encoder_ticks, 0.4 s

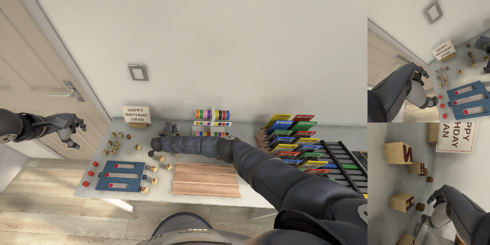R joints 52 -2 -93 58 -2 -80 47, 600 -30 835, 25 -70 -67, 94 34 0, 20, tips 15 22 124, 15 71 125, 6 44 74, -10 40 66, -21 39 60. L joints 80 86 -79 134 61 -67 54, 440 320 1106, 0 0 -100, -100 0 0, 38, tips 15 -10 124, 15 -83 125, 6 -43 74, -10 -41 66, -22 -40 59. Torso joints 800. Base. Camera 126 -10 1507, 63 -8 -77, -13 -99 0
2638,2029,987,2708,2028,1132,2582,20,15,22,124,15,71,125,6,44,74,-10,40,66,-21,39,60,2957,3025,1144,3572,2739,1286,2662,38,15,-10,124,15,-83,125,6,-43,74,-10,-41,66,-22,-40,59,800,0,0,2048

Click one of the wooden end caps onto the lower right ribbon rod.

2622,2012,982,2660,2015,1162,2595,5,15,33,124,15,61,125,6,44,75,-10,40,67,-21,39,60,2957,3024,1144,3573,2739,1285,2662,38,15,-11,124,15,-83,125,6,-43,75,-10,-40,65,-21,-40,59,800,0,0,2048
